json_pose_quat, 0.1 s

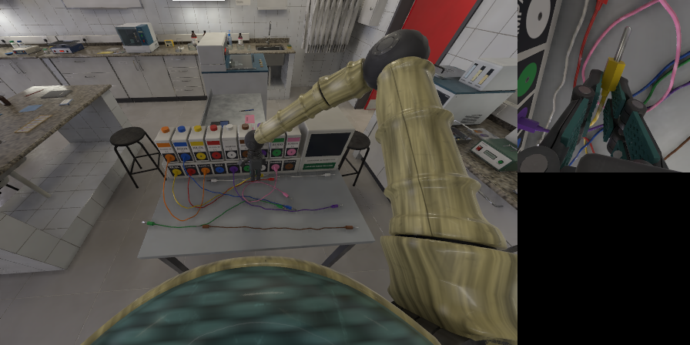R 724 -27 99, 1 1 -100, -99 -14 -1, 14. Camera 129 -6 777, 67 -5 -74, -7 -100 0
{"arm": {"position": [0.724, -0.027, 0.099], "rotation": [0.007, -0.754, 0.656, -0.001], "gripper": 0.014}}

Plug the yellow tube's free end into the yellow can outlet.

{"arm": {"position": [0.711, -0.002, 0.119], "rotation": [0.002, -0.806, 0.592, -0.001], "gripper": 0.000}}
